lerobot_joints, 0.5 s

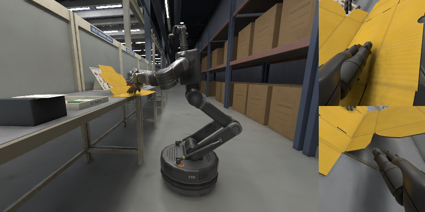R joints 79 44 -55 55 110 -83 -71, 609 -297 851, 4 15 -99, 24 96 16, 28, tips 53 105 74, 27 143 97, 4 153 102, -18 145 98, -40 121 88. L joints 50 61 -55 122 73 -43 -9, 436 137 786, 13 -20 -97, -50 84 -23, 29, tips 55 -104 74, 27 -142 98, 4 -153 102, -18 -144 99, -40 -124 85. Torso joints 190. Base. Camera 137 1257 938, 10 -98 -18, -99 -10 -2
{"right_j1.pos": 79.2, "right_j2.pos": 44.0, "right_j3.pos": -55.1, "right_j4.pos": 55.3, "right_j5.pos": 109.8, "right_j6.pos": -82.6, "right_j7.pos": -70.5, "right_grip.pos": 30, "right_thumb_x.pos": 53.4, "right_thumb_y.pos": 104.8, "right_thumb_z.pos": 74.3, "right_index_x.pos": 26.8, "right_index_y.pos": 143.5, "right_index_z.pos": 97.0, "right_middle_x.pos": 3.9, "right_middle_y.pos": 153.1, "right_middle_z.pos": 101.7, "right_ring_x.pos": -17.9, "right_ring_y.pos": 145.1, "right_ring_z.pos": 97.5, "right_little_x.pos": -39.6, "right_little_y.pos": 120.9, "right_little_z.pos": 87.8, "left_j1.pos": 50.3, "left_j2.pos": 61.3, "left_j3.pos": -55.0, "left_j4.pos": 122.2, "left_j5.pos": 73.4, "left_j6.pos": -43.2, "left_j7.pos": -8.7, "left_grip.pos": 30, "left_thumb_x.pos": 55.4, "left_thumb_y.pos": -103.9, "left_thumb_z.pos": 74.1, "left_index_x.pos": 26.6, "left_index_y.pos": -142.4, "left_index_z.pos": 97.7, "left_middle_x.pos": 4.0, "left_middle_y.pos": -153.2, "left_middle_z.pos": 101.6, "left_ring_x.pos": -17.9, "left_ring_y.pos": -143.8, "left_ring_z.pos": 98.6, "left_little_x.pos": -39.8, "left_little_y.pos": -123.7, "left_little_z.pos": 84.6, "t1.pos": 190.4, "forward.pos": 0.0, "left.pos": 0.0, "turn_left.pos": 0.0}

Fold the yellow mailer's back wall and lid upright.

{"right_j1.pos": 73.3, "right_j2.pos": 60.2, "right_j3.pos": -54.8, "right_j4.pos": 80.9, "right_j5.pos": 107.9, "right_j6.pos": -83.7, "right_j7.pos": -62.8, "right_grip.pos": 31, "right_thumb_x.pos": 56.1, "right_thumb_y.pos": 103.3, "right_thumb_z.pos": 74.2, "right_index_x.pos": 26.8, "right_index_y.pos": 143.3, "right_index_z.pos": 97.1, "right_middle_x.pos": 3.9, "right_middle_y.pos": 153.5, "right_middle_z.pos": 101.0, "right_ring_x.pos": -17.2, "right_ring_y.pos": 144.4, "right_ring_z.pos": 96.9, "right_little_x.pos": -40.1, "right_little_y.pos": 123.0, "right_little_z.pos": 85.0, "left_j1.pos": 59.5, "left_j2.pos": 56.4, "left_j3.pos": -56.8, "left_j4.pos": 121.5, "left_j5.pos": 72.5, "left_j6.pos": -62.4, "left_j7.pos": -1.0, "left_grip.pos": 15, "left_thumb_x.pos": 55.7, "left_thumb_y.pos": -103.9, "left_thumb_z.pos": 74.2, "left_index_x.pos": 27.7, "left_index_y.pos": -140.6, "left_index_z.pos": 100.6, "left_middle_x.pos": -0.2, "left_middle_y.pos": -138.2, "left_middle_z.pos": 115.6, "left_ring_x.pos": -16.8, "left_ring_y.pos": -142.5, "left_ring_z.pos": 99.8, "left_little_x.pos": -39.8, "left_little_y.pos": -123.3, "left_little_z.pos": 84.7, "t1.pos": 190.5, "forward.pos": -0.1, "left.pos": 0.0, "turn_left.pos": 0.0}
